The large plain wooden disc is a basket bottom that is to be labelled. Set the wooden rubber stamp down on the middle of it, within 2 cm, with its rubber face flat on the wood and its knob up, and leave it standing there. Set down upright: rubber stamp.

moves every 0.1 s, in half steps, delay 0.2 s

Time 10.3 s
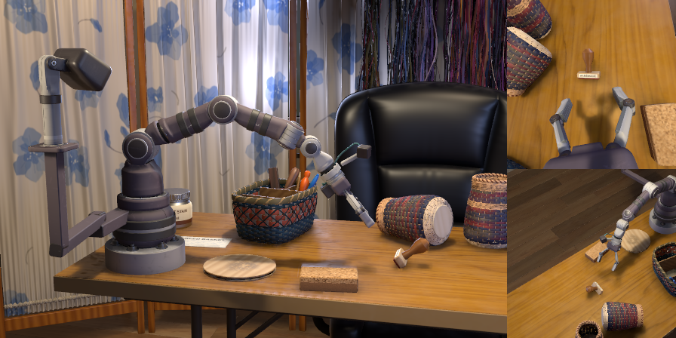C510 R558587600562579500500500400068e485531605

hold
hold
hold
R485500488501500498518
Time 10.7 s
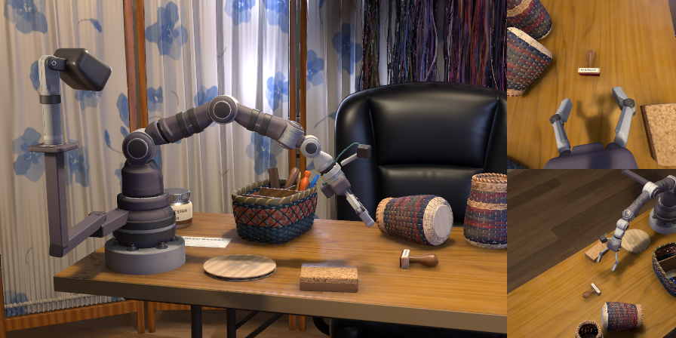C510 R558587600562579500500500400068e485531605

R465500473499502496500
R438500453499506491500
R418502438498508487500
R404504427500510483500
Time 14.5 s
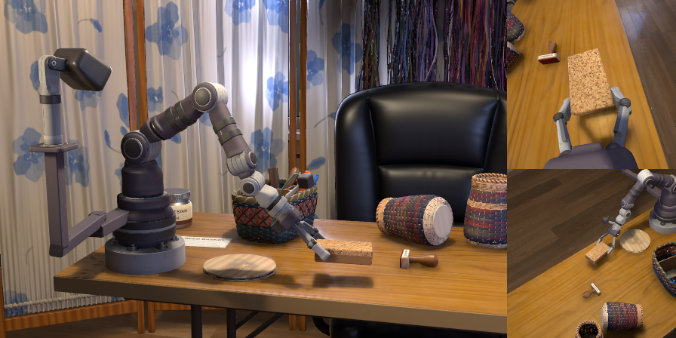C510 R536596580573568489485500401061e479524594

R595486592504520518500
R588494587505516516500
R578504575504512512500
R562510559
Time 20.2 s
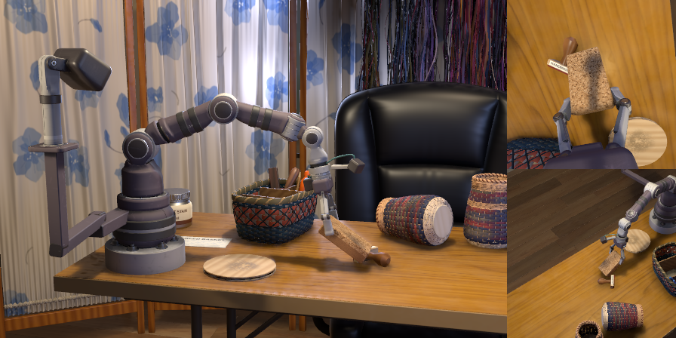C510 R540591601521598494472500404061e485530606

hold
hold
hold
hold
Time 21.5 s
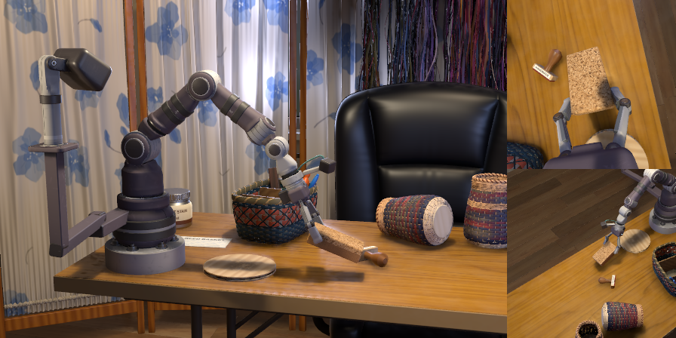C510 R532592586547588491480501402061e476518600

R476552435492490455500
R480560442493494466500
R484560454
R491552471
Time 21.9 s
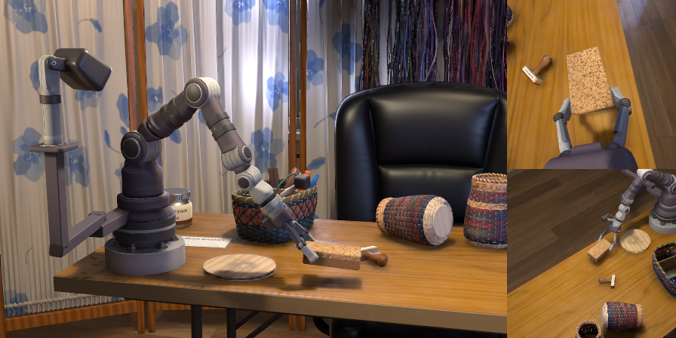C510 R528599575568573492487501401061e475521591

R495542484499500497500
R498528493
R499518497
hold
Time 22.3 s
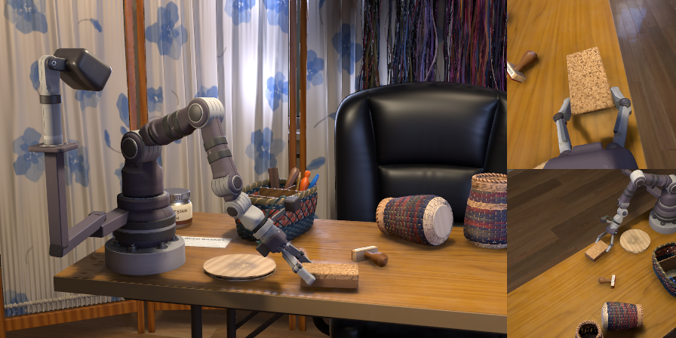C510 R526607571572569491487500401061e477530584

hold
hold
R500500500
hold
hold
hold
R500500500500500500517
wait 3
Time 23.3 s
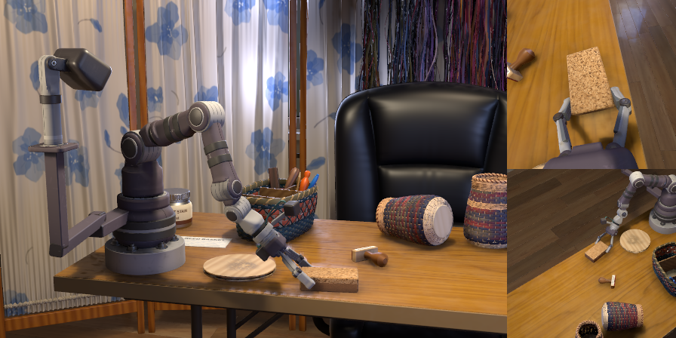C510 R526608570572568491488500401061e477532583

hold
hold
hold
R499488502
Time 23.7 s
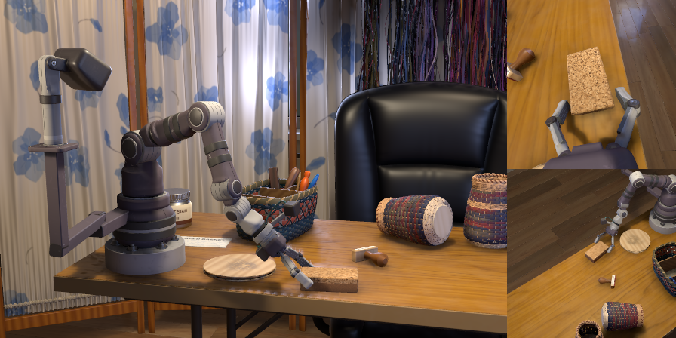C510 R526608570572568491488500401078e477532583

R498472506
R504446520499492502500
R514424539498484506500
R527424556499474510500
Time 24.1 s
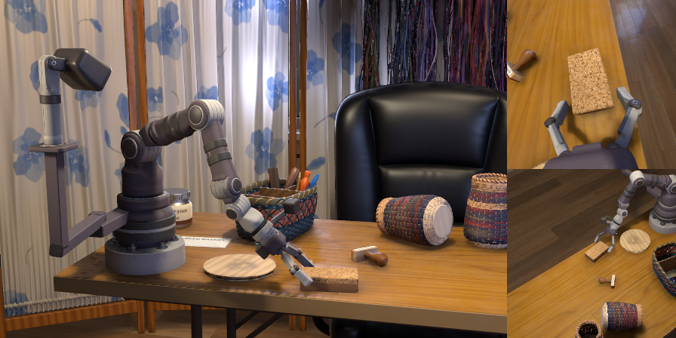C510 R526607571572569491487500401078e477531583

R537440565498466512500
R542460569497460514500
R544474568497458514500
R547484567497456514500
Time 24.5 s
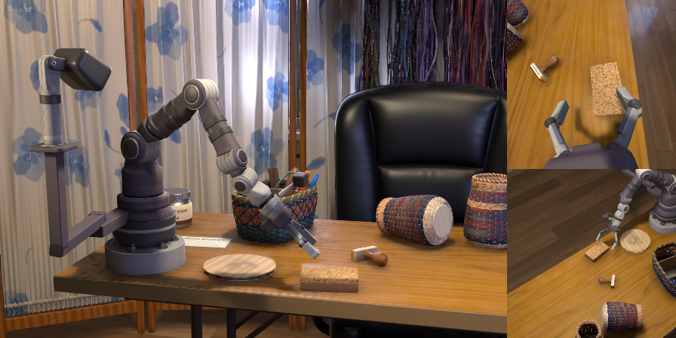C510 R529595578570572499500499400078e474521590

R547492567497456514500
R551498568497456514500
R554504569497458514500
R555512567498464512500
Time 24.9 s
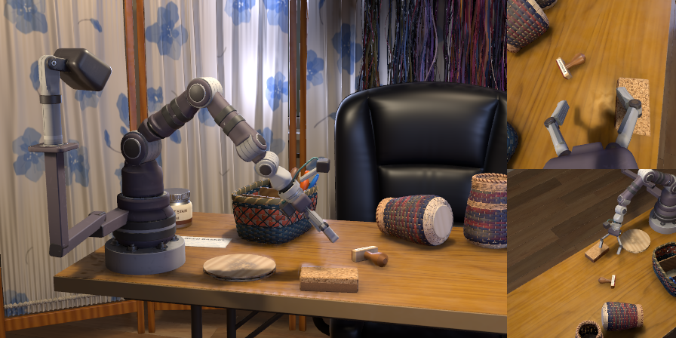C510 R537592589562577514525498403078e477522593

R553516561499470510500
R543516547498480506500
R531514532499490504500
R519510519
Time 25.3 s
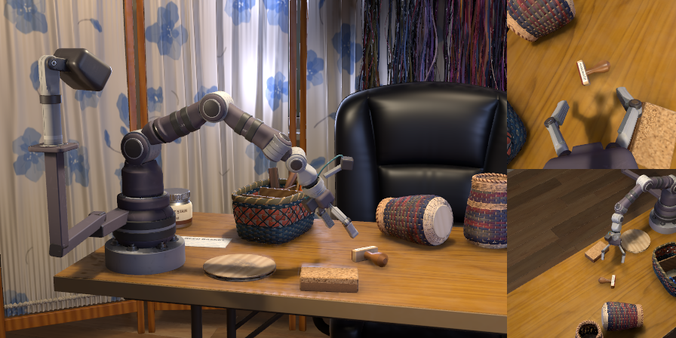C510 R546593601551582526545500411078e483530595

hold
hold
hold
hold
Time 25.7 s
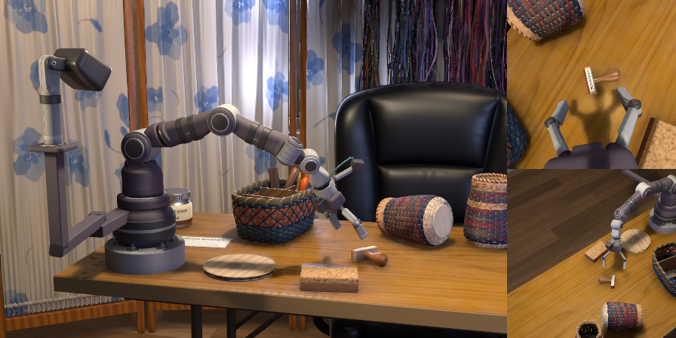C510 R550595605548583528549500413078e485535597

R504514501500500500460
R507530504
R512546508
R514554509
R514550509
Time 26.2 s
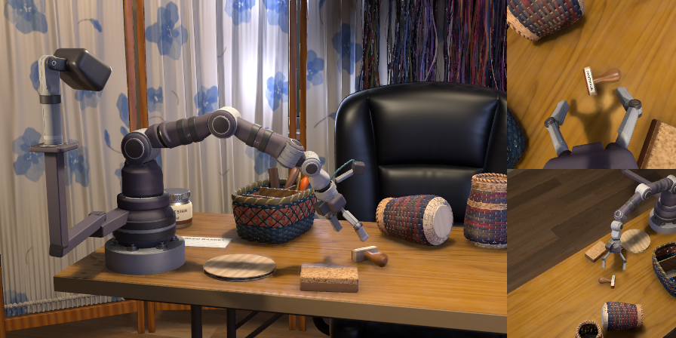C510 R551597605548583527549500413078e486537597

R511540506
R507528504
R504518501
R502510501
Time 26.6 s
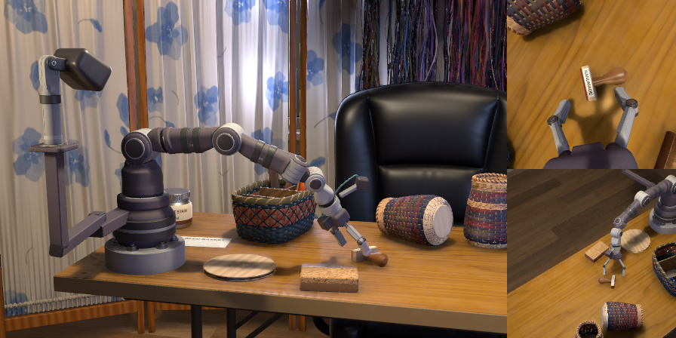C510 R553605607548583528549500413069e488546598

R502504501
hold
hold
hold
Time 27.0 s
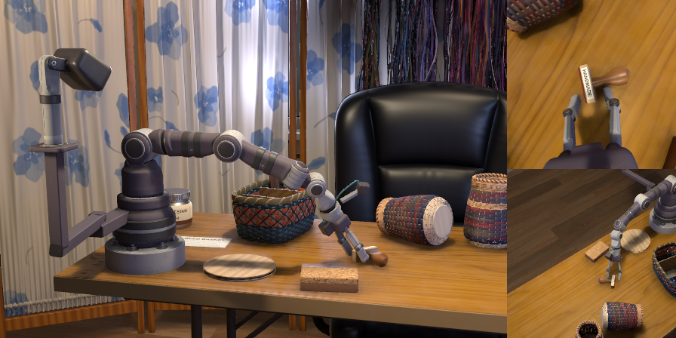C510 R554608607548583528549500413038e488549598

R500500500500500500470
hold
hold
hold
hold
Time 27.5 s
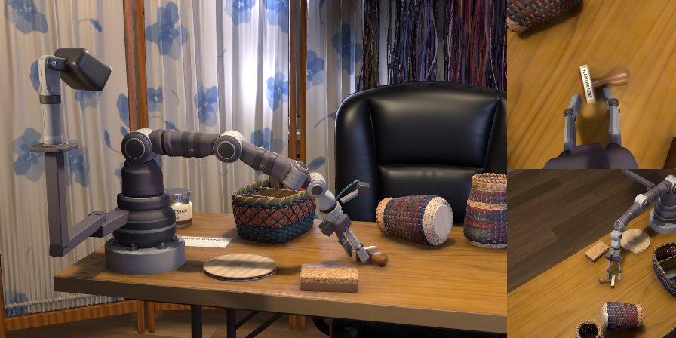C510 R554608607548583528549500413035e488549598

hold
hold
hold
R500498500
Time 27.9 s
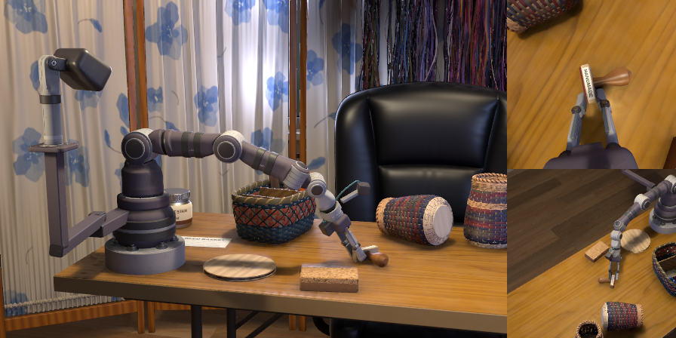C510 R554608607548583528549500413017e488549598

R496488501
R489476502500502500500
R473466504500510500500
R456460504500520500500
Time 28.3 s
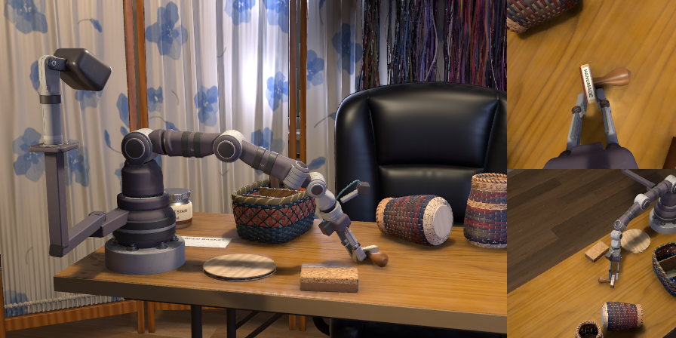C510 R554607607548583528549500413016e488548598

R442464503500530500500
R435472503500538500500
R434484503500542500500
R435492503500544500500
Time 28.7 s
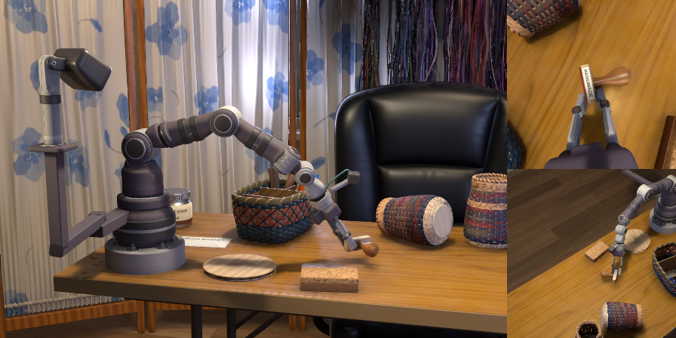C510 R548601608551583523541500409016e486534600

R437498504499544502500
R437504504499544502500
R433510505500542500500
R428516505500542500500
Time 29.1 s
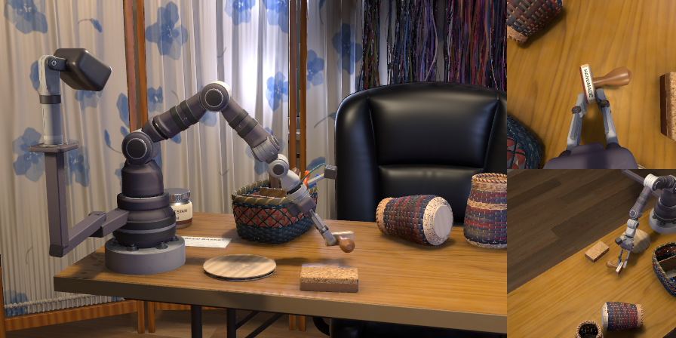C510 R537599608556583510517500401016e481523604

R433524505500534500500
R442532503500524500500e504504527
R457534502
R472532503
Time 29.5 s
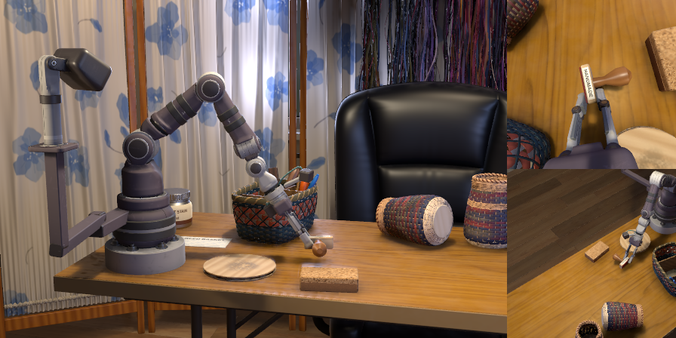C510 R526601609556583496493500400016e478519609

R485524501
R493518502
hold
hold
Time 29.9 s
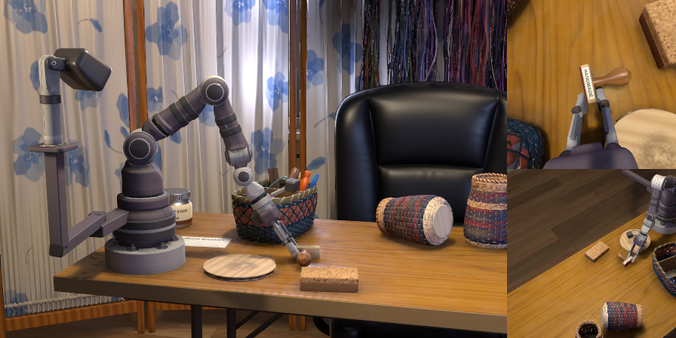C510 R521606609556583493488500401016e480522611

hold
R500500500500500500540
R500500500500500500540
R500500500500500500540
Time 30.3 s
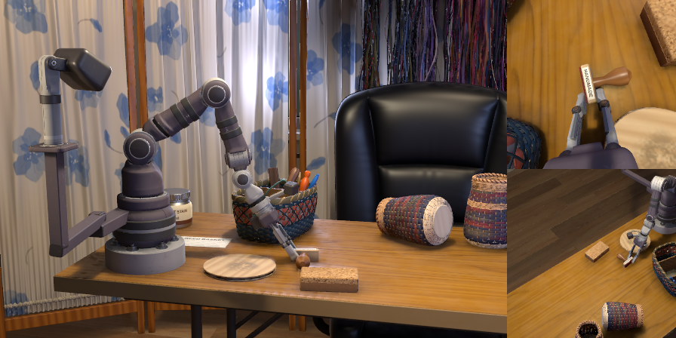C510 R520608609556583493488500401016e481523611

R500500500500500500540
R500500500500500500540
R500500500500500500536
hold
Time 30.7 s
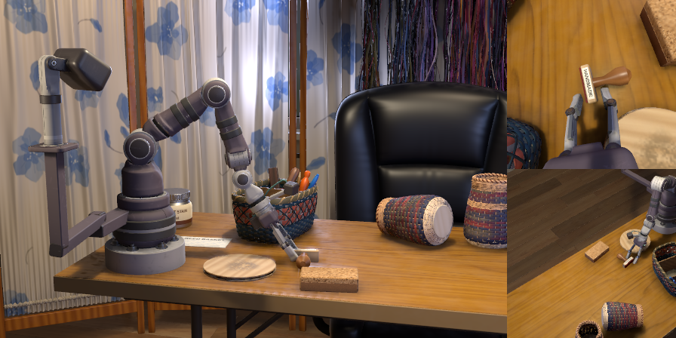C510 R520608609556583493488500401037e481523611

hold
hold
hold
hold
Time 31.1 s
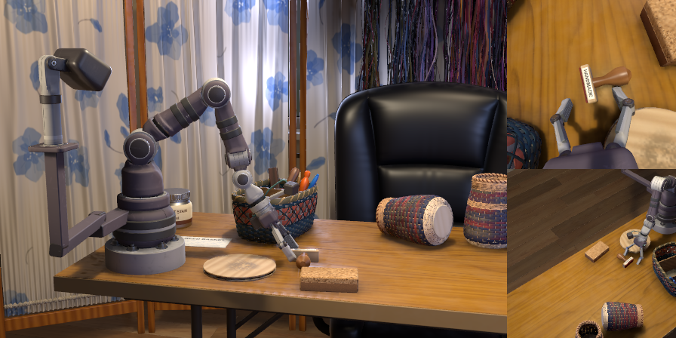C510 R520608609556583493488500401068e481523611

R498492499
R492482499
R488464498508512507500
R487448494519528517500
R491444489533544526500
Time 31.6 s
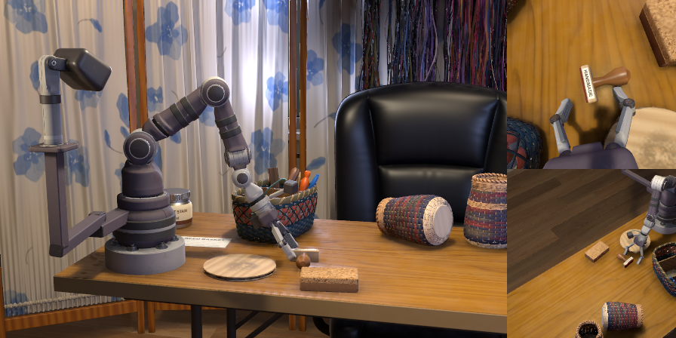C510 R520607609556583493488500401068e480522611

R497450484540554531500
R500462481543560534500
R503470478545562535500
R507476475545562535500
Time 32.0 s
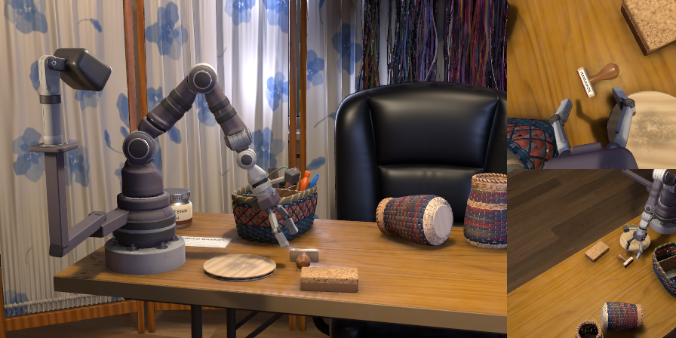C510 R518598608544590496467512406068e474514608

R507482473545562535500
R510486472545560535500
R510490472545560535500
R510494470545560535500
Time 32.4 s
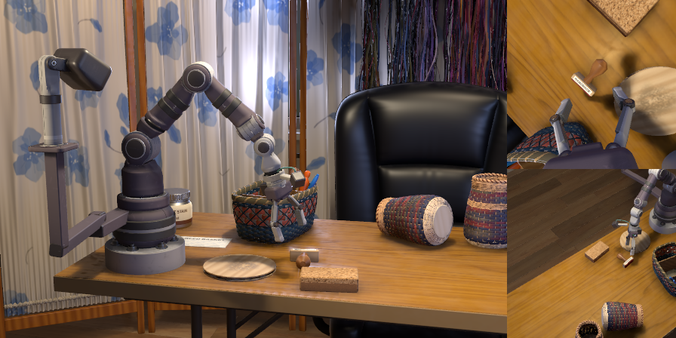C510 R519594604526596508433524430068e473515602

R510496470545562536500
R511502468545562536500
R514508467545562535500
R515520467545562535500
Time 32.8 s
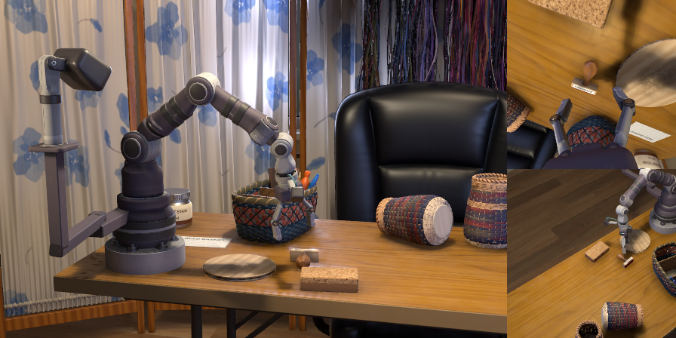C510 R521593599513596526409522464068e476521593

R517534468544560532500
R514548477534546524500
R512558489
R508558501
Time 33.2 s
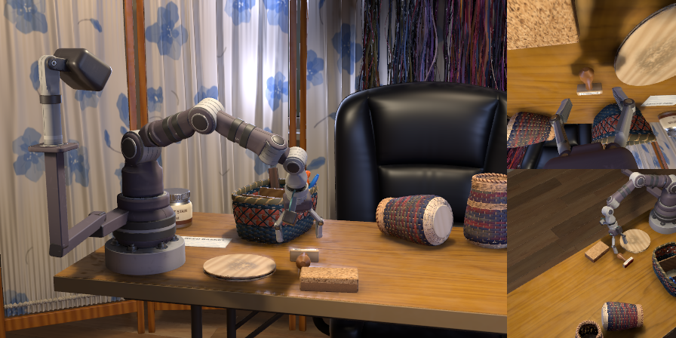C510 R523595594507588547400507502068e478534582

R506552506501504503500
R504540508
R502526505
R501514503
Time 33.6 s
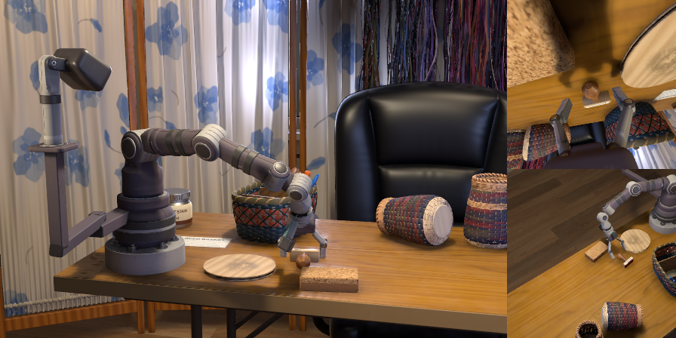C510 R525605593508584554401500514068e480545581

hold
hold
hold
R500500500500500500460
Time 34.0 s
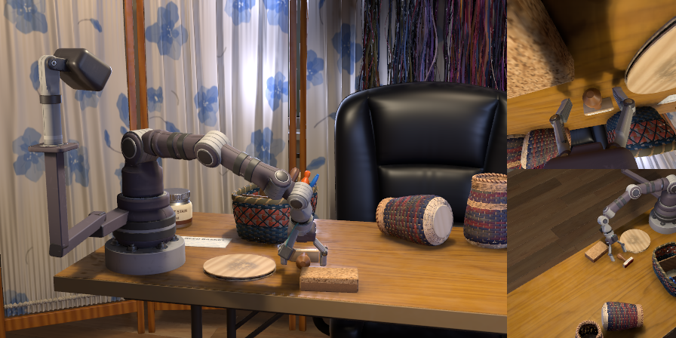C510 R525608594508584554401500514068e480548581

R500500500500500500460
R500500500500500500460
R500500500500500500460
R500500500500500500460
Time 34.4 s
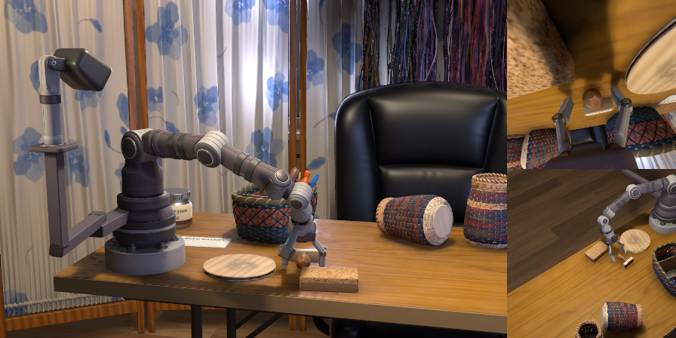C510 R525608594508584554401500514060e480548581

R500500500500500500467
hold
hold
hold
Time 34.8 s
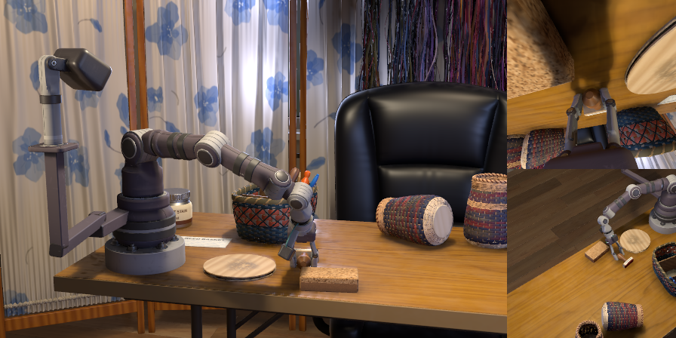C510 R525608594508584554401500514030e480548581

hold
R500494500498500499500
R499478502494498498500
R497456501484494497500
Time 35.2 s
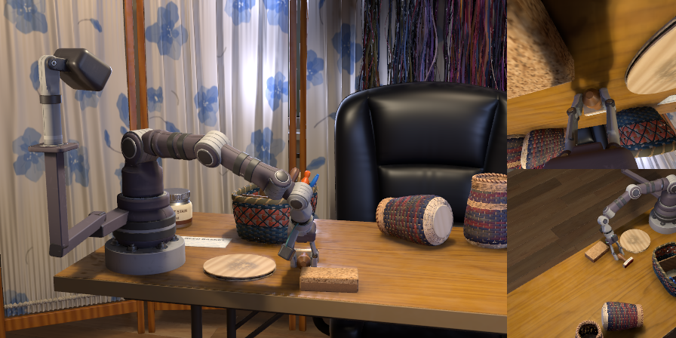C510 R525608594508584554401500514029e480548581

R493432502464488494500
R485416499444482491500
R477416500429480491500
R468422500424478489500
